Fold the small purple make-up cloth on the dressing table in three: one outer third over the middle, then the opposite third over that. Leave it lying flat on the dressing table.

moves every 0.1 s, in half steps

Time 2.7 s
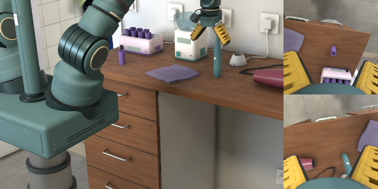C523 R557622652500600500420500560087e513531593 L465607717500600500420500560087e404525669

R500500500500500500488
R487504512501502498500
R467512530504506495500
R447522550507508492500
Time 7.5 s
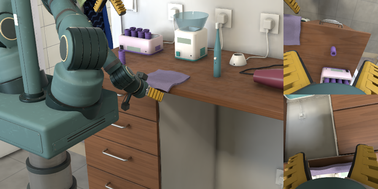C523 R501677668548560564420500560076e429577644 L465607717500600500420500560087e404525669

hold
R499502502
R500500500500500500500e492504499
Re492504499
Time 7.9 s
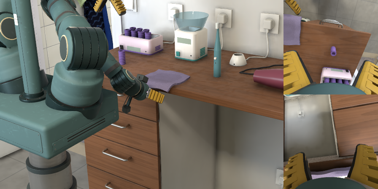C523 R502678668548559565420500560076e428582645 L465607717500600500420500560087e404525669

R500500500
R502500501
R512492513
R522480528
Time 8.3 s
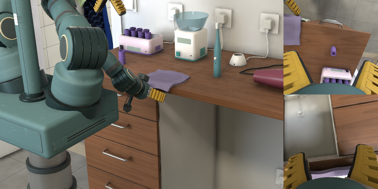C523 R503677670548559565420500560076e428581645 L465607717500600500420500560087e404525669

R517462523497500501500
R508446512497500503500
R503444503492500505500
R504452506488500510500
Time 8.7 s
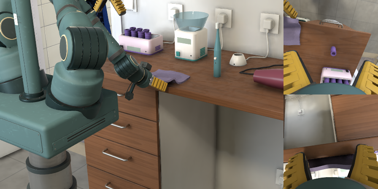C523 R505668672547562563420500560076e432569643 L465607717500600500420500560087e404525669

R508462512479500516500
R511468515473500520500e572406474
R517472522469500525500e598408469
R520482527469500525500e622418465
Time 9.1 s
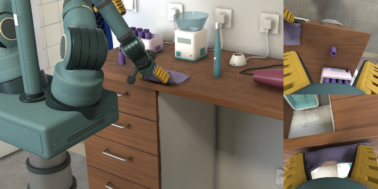C523 R507660676536579549420500560076e446551639 L465607717500600500420500560087e404525669

R526488533469500525500e650434461
R525496531467500526500
R519502522467500526500
R511506511467500524500
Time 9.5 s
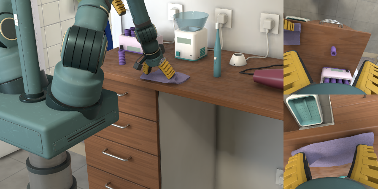C523 R512660682522593528420500560076e478541630 L465607717500600500420500560087e404525669

R499514497469500525500
R492520488468500527500
R493524491467500526500
R495522496469500525500
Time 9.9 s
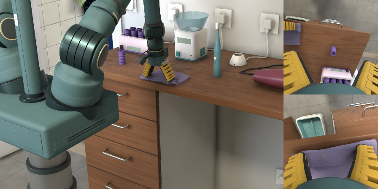C523 R511664680505600506420501560076e499548626 L465607717500600500420500560087e404525669

R498514499481500516500
hold
R502486494
R507472492
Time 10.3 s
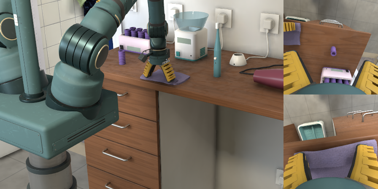C523 R511663680500600500420500560076e504551625 L465607717500600500420500560087e404525669

R516480487
R522502483
R518522487
R508530495
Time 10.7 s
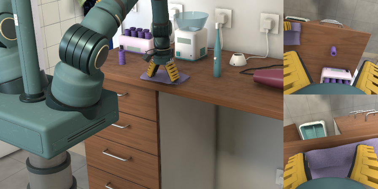C523 R515663677500600500420500560076e506550623 L465607717500600500420500560087e404525669

R500522500
R500506500
R501484503
R503468514
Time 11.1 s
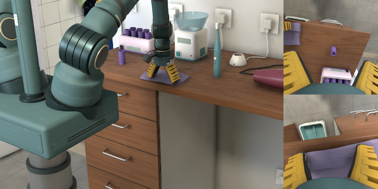C523 R515664677500600500420500560076e506551623 L465607717500600500420500560087e404525669

R512470547
R520486576
R519512563
R511528534
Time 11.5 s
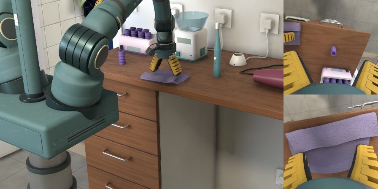C523 R518662690500600500420500560076e506556627 L465607718500600500420500560087e404525669

R502532507
R498526499
R500516500
hold
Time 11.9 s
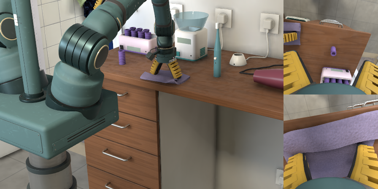C523 R518665690500600500420500560076e506560629 L465607717500600500420500560087e404525669

hold
R500506500500456500500
R500506500500414500500
R501506498500394500500
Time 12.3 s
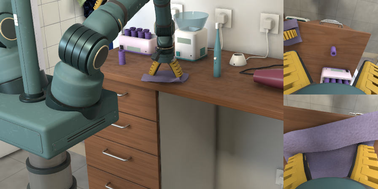C523 R518665690500600501404500527076e508561628 L465607717500600500420500560087e404525669

R501506498500390500500
R501506498498388499500e536524484
R500506500498388499500
R501506498500388500500
